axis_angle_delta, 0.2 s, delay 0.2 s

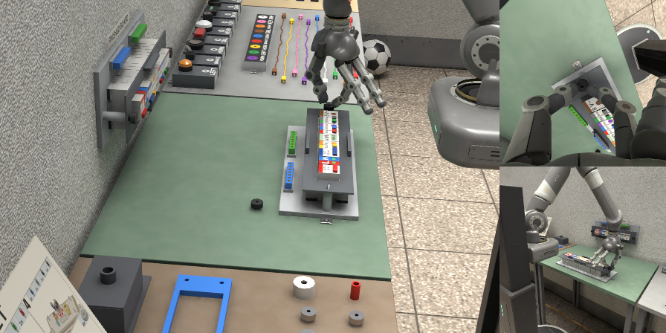R 362 -310 102, 0 0 -100, -83 55 0, 14, tips 0 -20 176, 30 124 157, 0 17 178, -30 125 157. Camera 417 1530 837, 7 -89 -45, -100 -9 4

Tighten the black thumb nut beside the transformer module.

position: 0.1 0.0 0.1; rotation: 0.00 0.00 1.00 29.3; gripper: 1.5; thumb: 0.0 0.0 0.0; index: 0.0 0.0 0.0; middle: 0.0 0.0 0.0; ring: 0.0 0.0 0.0
